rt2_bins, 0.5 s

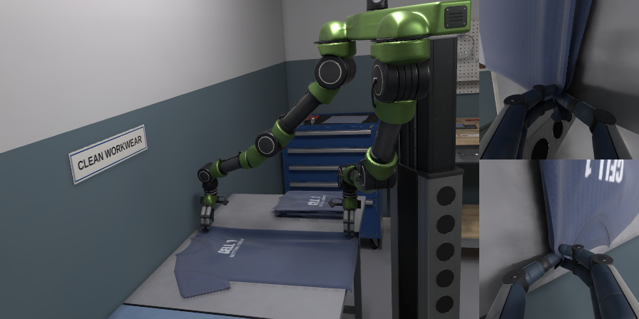R 563 -555 34, 28 45 -85, 37 77 52, 0, tips 0 -6 142, 12 7 144, -12 7 144. L 38 -264 33, 26 46 -85, -38 -76 -53, 0, tips 0 6 141, 12 -9 145, -12 -8 144. Base. Camera 707 1365 805, -16 -96 -25, -98 18 -9

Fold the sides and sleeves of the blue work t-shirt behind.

0 127 127 127 128 128 128 255 128 127 128 128 128 128 128 129 128 128 127 128 128 128 128 255 128 129 129 128 128 128 128 128 128 128 128 128
